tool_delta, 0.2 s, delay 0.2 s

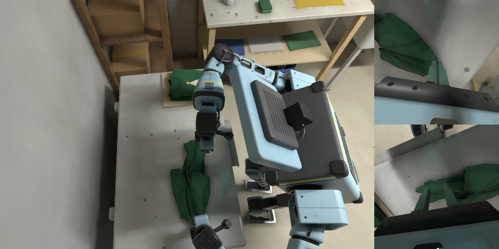R 57 983 428, 5 100 0, 0 0 -100, 33. L 24 1055 131, -7 93 37, 17 38 -91, 2. Base. Camera 1940, -2 88 48, 100 3 0

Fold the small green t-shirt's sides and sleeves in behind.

R505555521501496497503 L500500500500500500498 B500500500
